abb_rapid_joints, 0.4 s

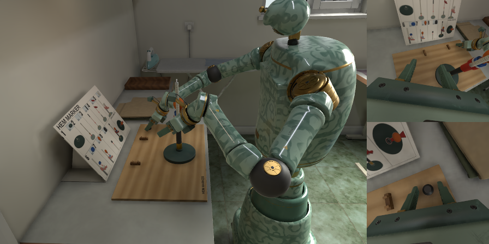R joints 69 28 -82 68 52 -64 -97, 677 -227 29, 60 -10 -79, -17 -99 0, 48. L joints 62 54 -55 127 70 -76 -122, 525 162 243, 66 -38 -64, -50 -87 0, 57. Torso joints 328. Base. Camera 411 940 713, 6 -87 -49, -100 -5 -3
T_ROB_R: MoveAbsJ [69.4,28.3,-82.2,67.6,51.5,-63.9,-97.4], vmax, fine, tool0;
T_ROB_R: g_MoveTo 48.1;
T_ROB_L: MoveAbsJ [61.9,54.1,-54.6,126.6,69.6,-76.0,-121.6], vmax, fine, tool0;
T_ROB_L: g_MoveTo 56.8;
Set_torso [328.4];
Set_base [0.0,0.0,0.0];

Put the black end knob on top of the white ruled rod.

T_ROB_R: MoveAbsJ [69.4,28.1,-82.2,67.1,51.5,-63.6,-97.8], vmax, fine, tool0;
T_ROB_R: g_MoveTo 8.1;
